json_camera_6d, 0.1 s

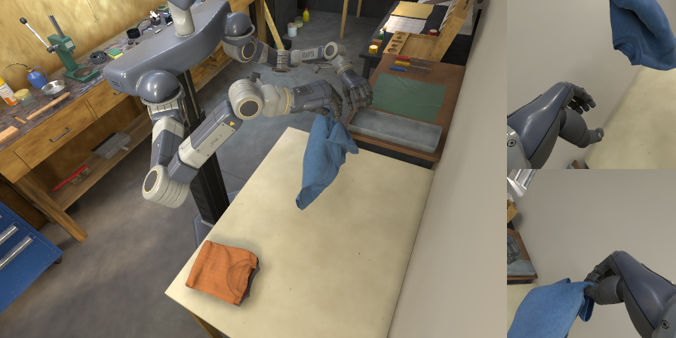R 194 -145 768, 64 40 66, 73 -58 -36, 0, tips 15 40 125, 22 54 126, 3 51 127, -12 47 121, -28 49 109. L 378 -226 1135, 25 91 32, -23 -26 94, 42, tips 15 -18 124, 21 -75 125, 4 -76 125, -13 -76 122, -27 -78 109. Base. Camera 1859, -10 -66 -75
{"right": {"position": [0.194, -0.145, 0.768], "rotation": [-0.241, -0.712, 0.660, 0.730, -0.581, -0.359], "gripper": 0.000, "thumb": [0.015, 0.040, 0.125], "index": [0.022, 0.054, 0.126], "middle": [0.003, 0.051, 0.127], "ring": [-0.012, 0.047, 0.121], "little": [-0.028, 0.049, 0.109]}, "left": {"position": [0.378, -0.226, 1.135], "rotation": [-0.940, 0.309, -0.148, -0.234, -0.264, 0.936], "gripper": 0.042, "thumb": [0.015, -0.018, 0.124], "index": [0.021, -0.075, 0.125], "middle": [0.004, -0.076, 0.125], "ring": [-0.013, -0.076, 0.122], "little": [-0.027, -0.078, 0.109]}, "base": [0.000, 0.000, 0.000]}

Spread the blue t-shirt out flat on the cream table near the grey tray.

{"right": {"position": [0.194, -0.143, 0.769], "rotation": [-0.242, -0.711, 0.660, 0.730, -0.582, -0.359], "gripper": 0.000, "thumb": [0.021, 0.081, 0.101], "index": [0.019, 0.028, 0.114], "middle": [0.005, 0.037, 0.119], "ring": [-0.012, 0.047, 0.121], "little": [-0.028, 0.049, 0.109]}, "left": {"position": [0.378, -0.227, 1.135], "rotation": [-0.941, 0.306, -0.144, -0.228, -0.260, 0.938], "gripper": 0.042, "thumb": [0.015, -0.018, 0.124], "index": [0.021, -0.075, 0.125], "middle": [0.004, -0.076, 0.125], "ring": [-0.013, -0.076, 0.122], "little": [-0.027, -0.078, 0.109]}, "base": [0.000, 0.000, 0.000]}
